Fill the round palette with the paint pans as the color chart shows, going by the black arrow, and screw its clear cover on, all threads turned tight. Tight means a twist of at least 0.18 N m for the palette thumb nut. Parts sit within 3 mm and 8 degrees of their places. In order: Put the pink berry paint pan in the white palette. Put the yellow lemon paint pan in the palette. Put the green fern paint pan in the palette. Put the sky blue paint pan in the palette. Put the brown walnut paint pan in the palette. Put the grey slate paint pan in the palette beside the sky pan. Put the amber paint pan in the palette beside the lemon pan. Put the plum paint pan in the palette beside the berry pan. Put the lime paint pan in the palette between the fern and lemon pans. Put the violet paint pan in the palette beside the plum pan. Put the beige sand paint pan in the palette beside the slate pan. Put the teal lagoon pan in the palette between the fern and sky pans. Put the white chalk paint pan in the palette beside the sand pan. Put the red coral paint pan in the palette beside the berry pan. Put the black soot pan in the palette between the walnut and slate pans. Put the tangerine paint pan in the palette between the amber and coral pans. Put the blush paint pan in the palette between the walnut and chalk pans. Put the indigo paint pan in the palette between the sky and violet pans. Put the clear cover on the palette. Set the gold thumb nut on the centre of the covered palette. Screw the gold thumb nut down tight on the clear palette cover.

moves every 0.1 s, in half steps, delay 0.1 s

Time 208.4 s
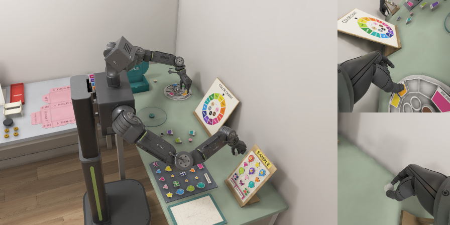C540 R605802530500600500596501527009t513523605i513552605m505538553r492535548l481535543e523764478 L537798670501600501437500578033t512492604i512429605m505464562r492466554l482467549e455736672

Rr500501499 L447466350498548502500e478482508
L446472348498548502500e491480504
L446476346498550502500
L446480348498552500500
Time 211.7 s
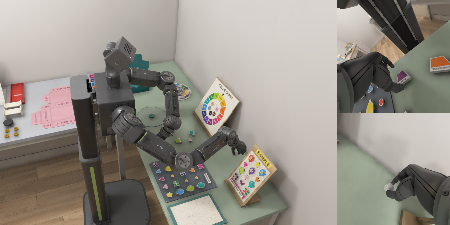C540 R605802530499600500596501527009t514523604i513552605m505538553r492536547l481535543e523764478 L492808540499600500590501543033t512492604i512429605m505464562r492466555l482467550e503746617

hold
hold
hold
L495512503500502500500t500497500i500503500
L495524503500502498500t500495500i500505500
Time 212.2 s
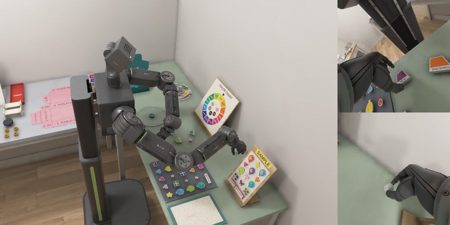C540 R605802531500600500596501527009t514523604i513552605m505538553r492536547l481535543e523764479 L492808540499600500590501543033t512492604i512429605m505464562r492466555l482467550e503746618

L495532503t500495500i500505500
L497532504t500496500i500505500
L498524502t500496500i500505500
L498516502t500496500i500505500
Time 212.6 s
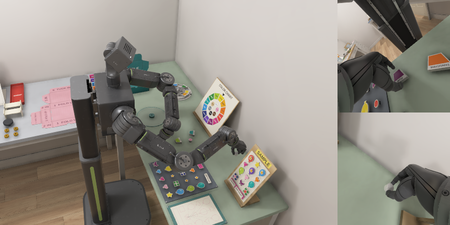C540 R605802531500600500596501527009t514523604i513552605m505538553r492536547l481535543e523764479 L492812540500600500591500542026t512487604i512434605m505464562r492466555l482467550e502748617

Lt500496500i500505500
Lt500496500i500505500
L498500502t500496500i500505500
Lt500496500i500505500
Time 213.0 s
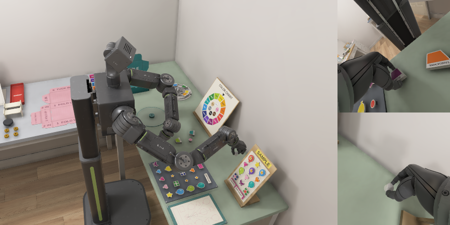C540 R605802531500600500596501527009t514523604i513552605m505538553r492536547l481535543e523764479 L492814540500600500591500542019t513483604i512440605m505464562r492466555l482467550e502749617

Li501504499
Lt501493499i502508498m500500498r500500498l500499498
Lt501488498i502512497m500500497l501500498
Lt501488497i501511497r500500498
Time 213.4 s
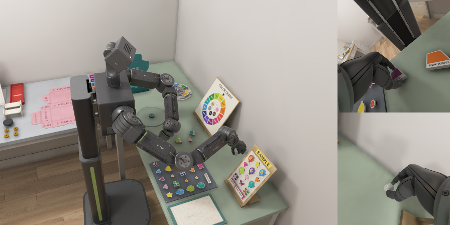C540 R605802531500600500596501527009t514523604i513552605m505538553r492536547l481535543e523764479 L492814540500600500591500542017t513482605i513442605m505464561r492466554l482467549e502749617

L498490502t501487497i501512497m500500497r500500498l501500498
L498470502m500500497r500500498e505480505
L500452512500490500500r500500498l500500498e503468523
L503440527500470500500m500500497r500500498l500500498e495460554
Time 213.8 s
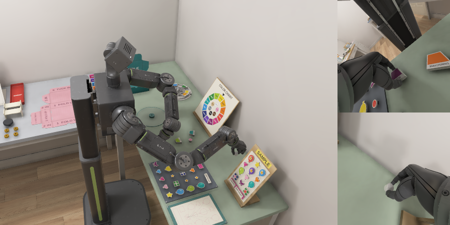C540 R605802531499600500596501527009t514523604i513552605m505538553r492536547l481535543e523764479 L492812540500600500591500542016t513481604i513442605m505464557r492466552l483467547e502748617

L506438552500450500500e479458594
L508442579500434500500m500500497r500500498l500500498e460454625
L512452602498426500500e438458644
Rt500512497 L514462621500422502500m500499498r500499498l500499498e415458654
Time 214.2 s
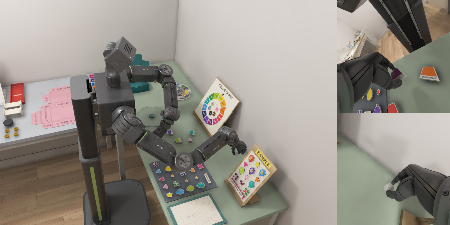C540 R605802531499600500596501527009t514523604i513552605m505538553r492536547l481535543e523764479 L493802549501600500575499566016t513481604i513442605m505464554r492466550l482467545e500741629

L516470632500424502500e396464650
L515478638500424502500e380466639
L516482640500426500500
L514486640500426500500r500499499l500499499
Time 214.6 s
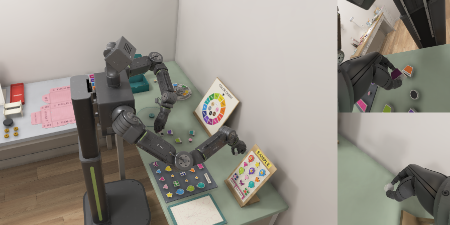C540 R605802531499600500596501527009t513523604i513552605m505538553r492536547l481535543e523764479 L496798571500600500541500591017t513481604i513442605m505463553r492465548l482466543e484735654

L515488638500426500500
L515492636502424502500
L515494634502422502500
L516496632502420500500
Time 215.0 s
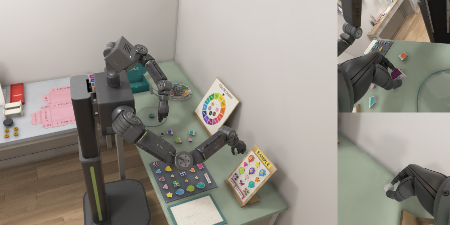C540 R605802531500600500596501527009t513523604i513552605m505538553r492536547l481535543e523764479 L499796593500600499499501600017t513481604i513442605m505463553r492464547l482465542e460732671

L515496628502418500500
L515496626502418500500
L515498628502418500500
L514500630502420500500
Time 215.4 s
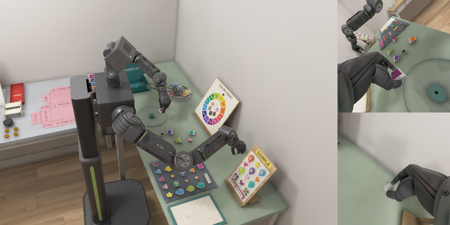C540 R605802531500600500596501527009t513523604i513552605m505538553r492536547l481535543e523764479 L501795614500600499455500589017t513481604i513442605m505463553r492464547l482465542e437731677

L516502632502422500500
L517504634502424500500
L519506637500424500500
L520508641500426500500
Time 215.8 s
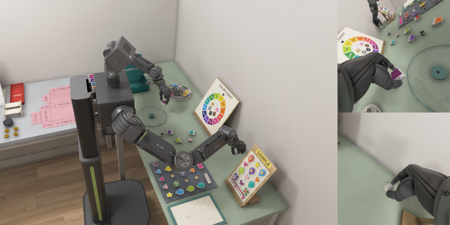C540 R605802531500600500596501527009t513523604i513552605m505538553r492536547l481535543e523764479 L504796636499600499421500561017t513481604i513442605m505463553r492464547l482465542e422730676

L520508643502428498500
L521510645502430498500
L521514645502430498500
L522522643502428500500
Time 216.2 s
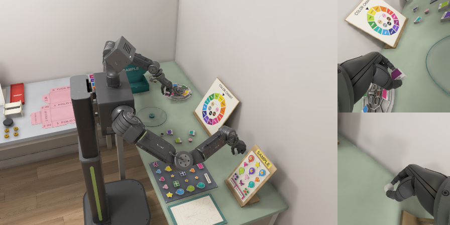C540 R605802531500600500596500527009t513523604i513552605m505538553r492536547l481535543e523764479 L507797659500600499403500525017t513481604i513442605m505463553r492464547l482465542e415730676

L521530635502430500500
R498500498 L520540622502432500500
L517548597502444500500
L511556564502460500500
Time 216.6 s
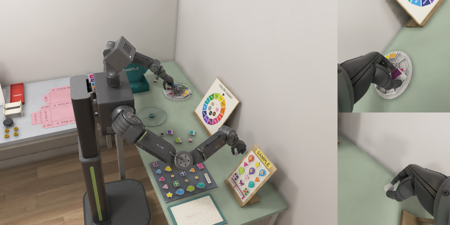C540 R605802531500600500596500527009t513523604i513552605m505538553r492536547l481535543e523764479 L510803681500600498401500486017t513481604i513442605m505463553r492464547l482465542e417730676

L505550534
L504532511502490500500e524504503
Le516500503
hold
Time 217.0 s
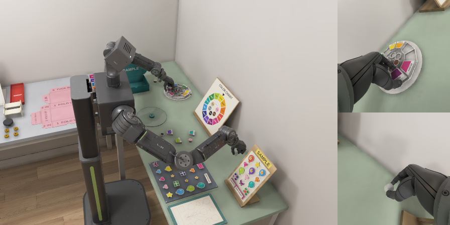C540 R605802531500600500596501527009t513523604i513552605m505538553r492536547l481535543e523764479 L511810687500600498404499473017t513481604i513442605m505463553r492464547l482465542e422732676

L500500498502500498500
hold
hold
Lt502488497
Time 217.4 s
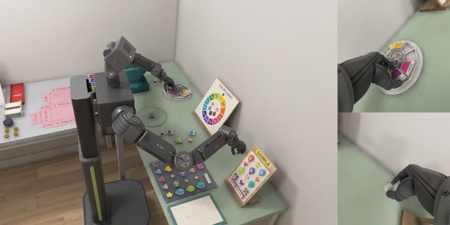C540 R605802531500600500596501527009t513523604i513552605m505538553r492536547l481535543e523764479 L512811687500600499404500472017t513481604i513442605m505463553r492464547l482465542e423732676

L496498497
L495500497500498500500
L492500498500496500500
L494502499
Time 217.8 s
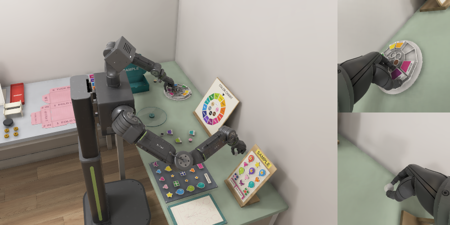C540 R605802531500600500596501527009t513523604i513552605m505538553r492536547l481535543e523764479 L511811687500600499404500472017t514481604i513442605m505463553r492464547l482465542e422732676

hold
Rt502512497 L498504498500498500500
L498508498
L498510498
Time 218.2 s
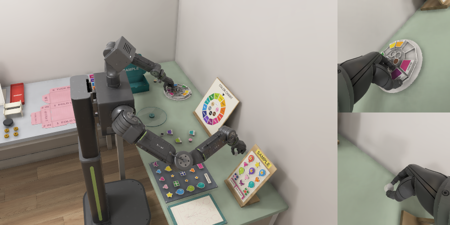C540 R605802531500600500596501527009t513523604i513552605m505538553r492536547l481535543e523764479 L511811688500600499404500470017t514481604i513442605m505463553r492464547l482465542e422732676

L498510498
L498506498
hold
hold
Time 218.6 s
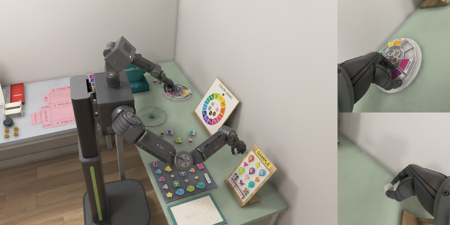C540 R605802531500600500596500527009t514523604i513552605m505538553r492536547l481535543e523764479 L511813687500600499405500470017t513481604i513442605m505463553r492464547l482465542e423732676

Lt501491498i501509498
Lt500497500i500503500
Lt500501500i500499500
Lt500501500i500499500
Lt500502500i500498500
Lt500502500i500498500
Lt500505500i500494500m500500501r500501501l500500501
Lt500509500i500489500m500501505r500501504l501502502
Lt500507500i500491500m500502506r500501503l500501503
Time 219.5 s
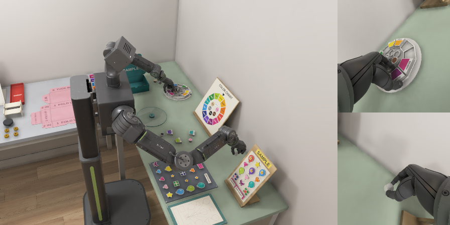C540 R605802531500600500596501527009t514523604i513552605m505538553r492536547l481535543e523764479 L511813687500600499405500470022t513485604i513438605m505463553r492464547l482465543e423732676

Lm500501506r500501506l501502504
Lm500500505l500501505
hold
Lr500500502
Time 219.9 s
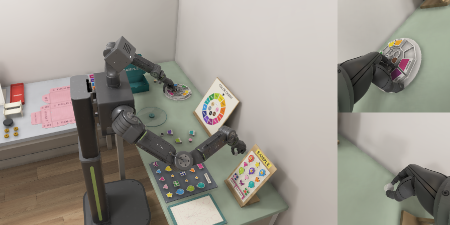C540 R605802531500600500596501527009t514523604i513552605m505538553r492536547l481535543e523764479 L511813687500600499405500470033t513492604i513429605m505464560r492466553l482467547e423732676

Ll500500501
L498496498
L498492498
L498486498
L498480498
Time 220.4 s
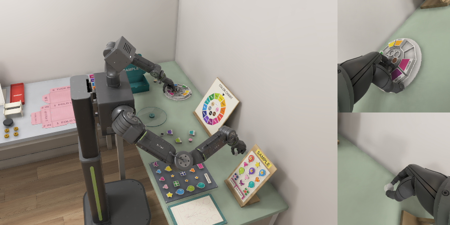C540 R605802531500600500596501527009t514523604i513552605m505538553r492536547l481535543e523764479 L511813687500600499405500470033t513492604i513429605m505464562r492466555l482468549e423732676

L498472498
L500456492
L502442482
L506428452
